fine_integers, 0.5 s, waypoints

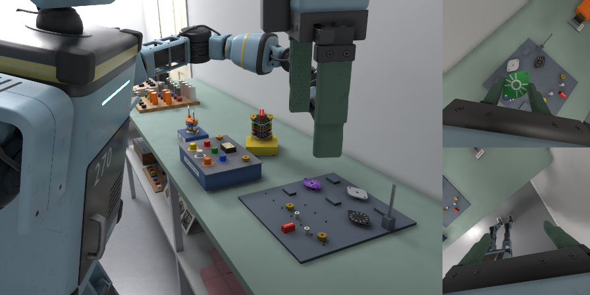R 397 -313 442, 0 0 -100, 0 -100 0, 110. L 590 337 201, 41 -30 -86, -58 -81 0, 49. Base. Camera 325 -639 547, -3 93 -37, 100 2 -4
39736,-31259,44164,-31406,-5,-5,11000,58976,33667,20097,27423,-8827,7458,4893,0,0,0

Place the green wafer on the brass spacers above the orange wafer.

39749,-31237,44132,-31417,-5,4,11000,45897,48477,20001,27420,-8834,7390,4537,-8,-1,-2
